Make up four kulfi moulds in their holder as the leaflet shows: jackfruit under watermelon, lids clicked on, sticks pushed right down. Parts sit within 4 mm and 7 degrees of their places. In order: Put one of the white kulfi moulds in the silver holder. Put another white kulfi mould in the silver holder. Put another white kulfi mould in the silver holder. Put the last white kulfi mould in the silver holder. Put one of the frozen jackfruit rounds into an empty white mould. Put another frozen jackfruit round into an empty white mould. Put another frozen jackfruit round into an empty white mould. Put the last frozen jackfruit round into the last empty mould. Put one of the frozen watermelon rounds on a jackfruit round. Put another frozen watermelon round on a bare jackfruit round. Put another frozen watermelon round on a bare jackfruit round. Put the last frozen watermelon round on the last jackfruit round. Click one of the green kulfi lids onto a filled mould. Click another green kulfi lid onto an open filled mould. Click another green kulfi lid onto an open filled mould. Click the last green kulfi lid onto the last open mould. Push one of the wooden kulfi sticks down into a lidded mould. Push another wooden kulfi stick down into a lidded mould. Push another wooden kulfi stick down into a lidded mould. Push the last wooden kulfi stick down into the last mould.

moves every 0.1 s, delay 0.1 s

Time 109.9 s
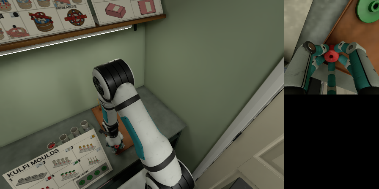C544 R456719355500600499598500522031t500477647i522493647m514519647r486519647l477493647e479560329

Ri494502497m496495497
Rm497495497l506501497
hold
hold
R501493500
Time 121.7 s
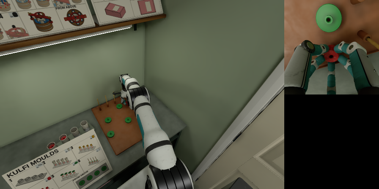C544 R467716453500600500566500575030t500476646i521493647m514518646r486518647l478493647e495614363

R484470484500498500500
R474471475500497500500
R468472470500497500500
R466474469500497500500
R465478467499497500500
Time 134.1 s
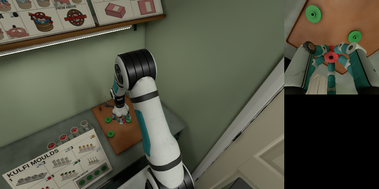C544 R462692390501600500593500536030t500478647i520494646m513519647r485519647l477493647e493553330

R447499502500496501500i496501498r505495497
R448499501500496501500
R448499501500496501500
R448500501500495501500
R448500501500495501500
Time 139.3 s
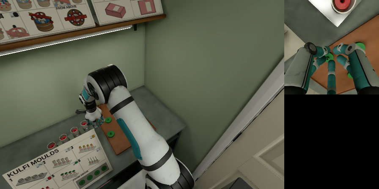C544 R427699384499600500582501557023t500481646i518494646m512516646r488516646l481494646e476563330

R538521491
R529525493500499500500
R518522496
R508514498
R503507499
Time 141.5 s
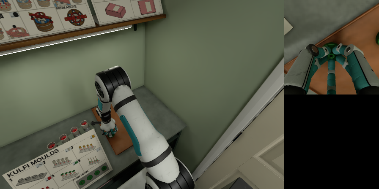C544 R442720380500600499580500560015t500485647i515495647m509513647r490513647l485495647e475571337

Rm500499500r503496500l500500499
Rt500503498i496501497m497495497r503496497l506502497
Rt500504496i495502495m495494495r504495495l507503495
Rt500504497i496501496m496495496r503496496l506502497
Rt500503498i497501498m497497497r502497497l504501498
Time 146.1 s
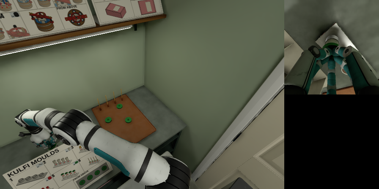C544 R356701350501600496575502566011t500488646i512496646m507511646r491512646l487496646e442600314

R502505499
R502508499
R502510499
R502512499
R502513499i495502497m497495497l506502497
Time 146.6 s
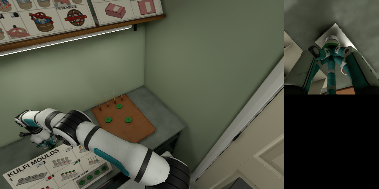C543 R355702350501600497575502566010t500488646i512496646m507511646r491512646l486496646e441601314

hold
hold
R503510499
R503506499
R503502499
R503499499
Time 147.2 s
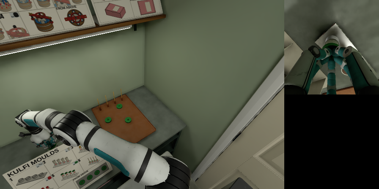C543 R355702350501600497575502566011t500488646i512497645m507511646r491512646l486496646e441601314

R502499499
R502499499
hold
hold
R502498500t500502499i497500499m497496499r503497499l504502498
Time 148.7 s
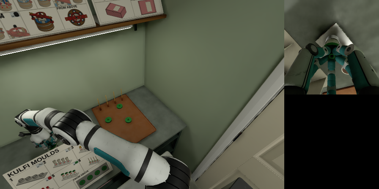C544 R356701350501600496575502566021t500482646i516495645m510515645r488515646l483495646e442600314

R502498500t500498500r500500501
R504493501i502499501
R507487504
R518483513500501500500
R529484523500502500500
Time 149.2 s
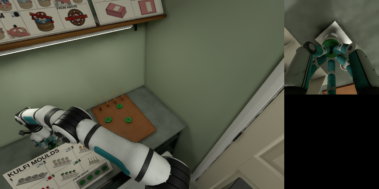C543 R360697352501600496575502566025t500479646i519494646m512516647r488516647l481494646e445594315

R537487529500502500500
R541492532501503500500
R542495533501503500500
R542497532500503500500
R542498532500503500500
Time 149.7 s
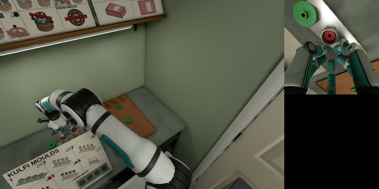C544 R378693368500600497578502562025t500479646i519494646m512516647r488516647l481494646e453582321

R542499533501503500500
R542499533501503499500
R542499533501503499500
R542500533501503500500
R542502533501503500500
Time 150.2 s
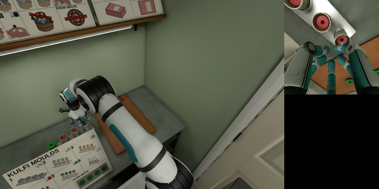C544 R400693386501600498582501558025t500479646i519494646m512516647r488516647l481494646e463575329

R541506532501503500500
R540510532501503500500
R539516531501503500500
R538521529500503500500
R534524526500503500500
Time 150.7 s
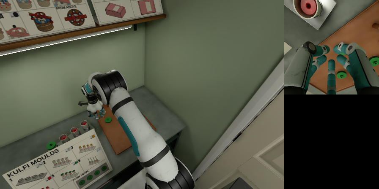C544 R422700404500600499585501553025t500479646i519494646m512516647r488516647l481494646e472576338

R528524522501502500500
R518521513
R508516505
hold
R501501499
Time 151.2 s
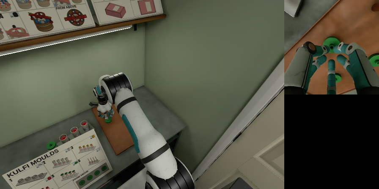C544 R432711411500600499586500551025t500479646i519494646m512516647r488516647l481494646e476584346

hold
hold
R501503500
R500508500
R500514500500501500500
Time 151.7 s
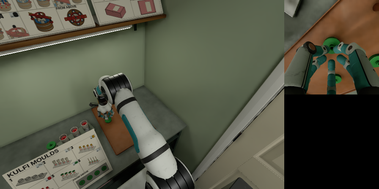C544 R431713412500600499586500551025t500479646i519494646m512516647r488516647l481494646e475585346

R500517500501501500500
R501515500
R501510499
R501505500
hold
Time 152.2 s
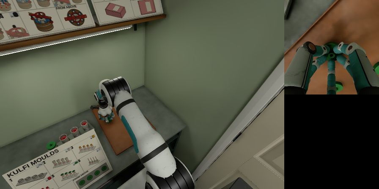C544 R431720412500600500586500550025t500479646i519494646m512516647r488516647l481494646e474590348

hold
R502499499t500501500i499501500m499499500r502498500l501500500
Rt500504500i495502500m497496500r504496500l505501500
Rt500508500i492503500r503496500l508502500
Rt500504500i495501500m497496500r503495499l505501500
Rt500504500i495502500m497496500r503495500l505502500
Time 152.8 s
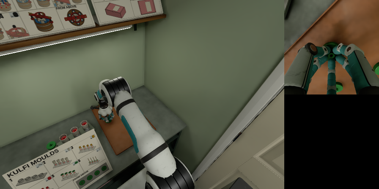C544 R431720412500600500586500550017t500483646i516495647m510514647r491513647l484495647e474590348

Rt500504500i496501500m497496500l504501500
Rt500503498i495502497m497497497r503496497l505502497
Rt500504497i493502495m497495495r504495495l506502495
Rm497496496
Ri494502497l505502497
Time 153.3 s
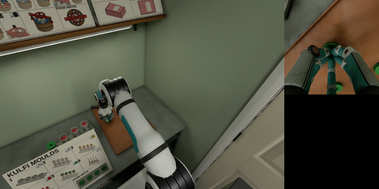C544 R431720412500600500586500550011t500486646i512496647m508511646r492511647l488496646e474590348

hold
Rt500502499i495501498m498497498r502496498l504502498
Ri496501498m499497499
R501498500
R501492500l504502498
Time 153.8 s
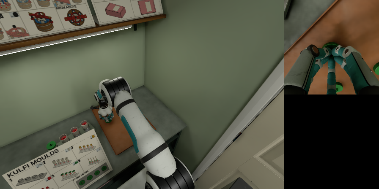C544 R431720412500600500586500550011t500486646i512496647m508511646r492511646l487496646e474590348

R500485499
R498476497
R494469494
R485465487500499500500
R476464480
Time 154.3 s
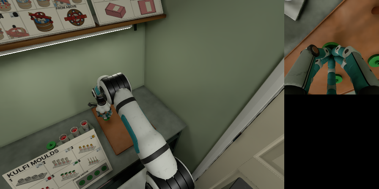C544 R429709410500600500586500550011t500486646i513496647m508511646r492511646l487496646e475583345

R469466476500498500500
R466471473
R464478471499498500500
R462485470
R460491469500499501500
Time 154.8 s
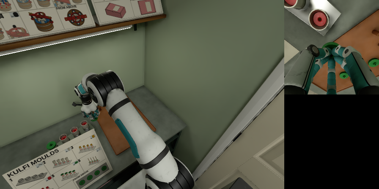C544 R410694396500600500585500553011t500486646i513496647m508511646r492511646l487496646e470574335

R459495468500498501500
R460498467
R460499468500499501500
R460501468500498501500
R460501468
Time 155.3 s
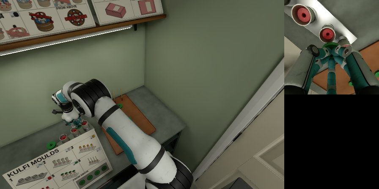C544 R385692377499600501583500556011t500486646i513496647m508511646r492511646l487496646e457578325

R462503470500499501500
R466502473500499501500
R476502480
R486501488500499501500
R495499495
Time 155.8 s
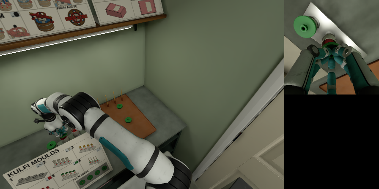C544 R369694365499600501582500557011t500486646i513496647m508511646r492511646l487496646e450586319

Ri495502497m498498498r502497498l503502498
hold
hold
R502505499
R502511498499500500500
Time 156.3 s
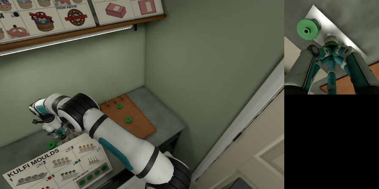C544 R369695364499600501582501558012t500486646i512496646m508512646r492511646l487496646e449586319

R502513498
R502511500500500500500
R502509500
R501507500
R501504499
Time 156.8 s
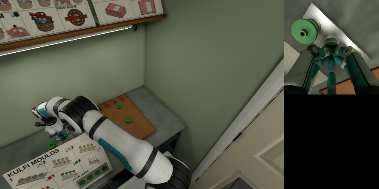C544 R369701364499600500582501558012t500486646i512496646m508512646r492511646l487496646e448590320

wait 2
Rt500503499i495502497m498497499r502496498l505502498
Rt500504498r503495497
R502503500i494502496m498496498
R502505500t500503498i494502497r502495498
R502508499
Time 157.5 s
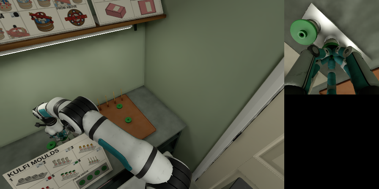C543 R368702364499600500582501558011t500487646i512497646m508512646r492511646l487496646e448590320

R502511499
R502513499
R501514500i495501497m497495497r504495497l505501497
R501515500
R501514500
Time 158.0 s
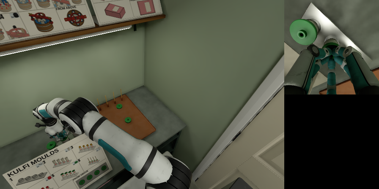C543 R367702364499600500582501558011t500487645i512496646m507511646r492511646l487496646e446592321

R501510499
R502506499
R502503499
R501499500
hold
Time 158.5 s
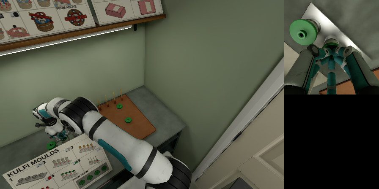C544 R369702364500600500582500558011t500487645i512496646m507511646r492511646l487496646e448591320

hold
R502499499
hold
hold
R502498500
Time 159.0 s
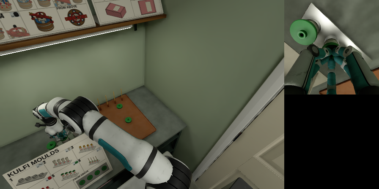C544 R369702364499600500582501558011t500487646i512496646m508511646r492511646l487496646e448590320

R501497500t500502500i496501499m499497499r502497499l503502499
Rt500501500i499500500m499499500r501499500l501501500
Rt500500499i500500499m500501500r499500500l500500499
Rt500499499i500500499r500500499l499500499
Ri501500499m501501499r499501499
Rt500499500i501500500l499499500
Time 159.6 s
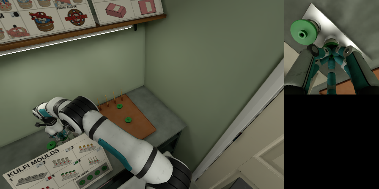C544 R369701364499600500582501558013t500485646i513496646m508512646r491512646l486495646e448590320

Rt500497500i503499500m502502500r498503500l497499500
Ri503499500m502502500l497499500
hold
Rt500498500i503499500m501502500l498499500
R502498499t500498501i503499501m501502501r499501501l498499501
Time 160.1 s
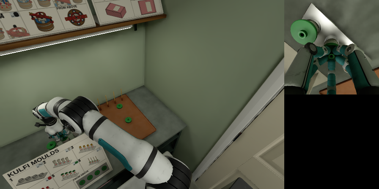C544 R369701364499600500582501558020t500482645i516495646m510514645r489515646l483494645e448590320

R502493499t500498501m501502501r499502501
R502487500m501501501l498500501
R505487502
R510490504500501500500
R522494509500502500500m501500500
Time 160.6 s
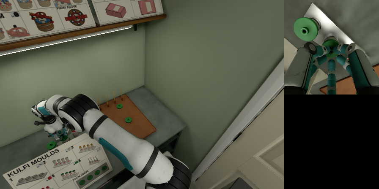C544 R370697364499600500582501558024t500480646i519494646m511516646r488516647l481494646e449587319

R534495515500503500500
R543497519500503500500
R548498522500503500500
R550499522500504499500
R550499522500504499500
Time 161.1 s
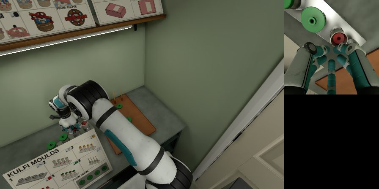C544 R390696374499600500585501553024t500480646i519494646m512516646r488516647l481494646e458576323

R549499522500504500500
R549499522500504500500
R550499522500504499500
R550499523500504499500
R549499523500504499500
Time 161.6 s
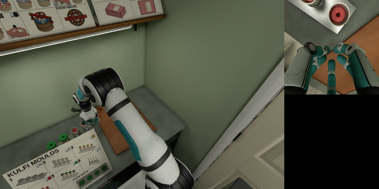C544 R417696386499600500589501546024t500480646i519494646m512516646r488516647l481494646e470568329

R549499522500504500500
R550500522500504500500
R550502522500504499500
R549506522500504499500
R548510522500504500500
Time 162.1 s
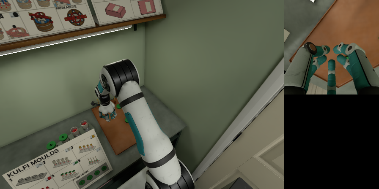C544 R446697400500600500592500538024t500480646i519494646m512516646r488516647l481494646e485564337

R547513521500504500500
R546516520500503499500
R542518519500503499500
R536520516500503500500
R523518510501502500500
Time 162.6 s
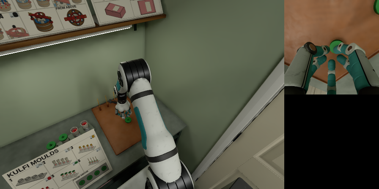C544 R469707410500600499595501532024t500480646i519494646m512516646r488516647l481494646e494569346

R510515503
R502508499
hold
hold
hold
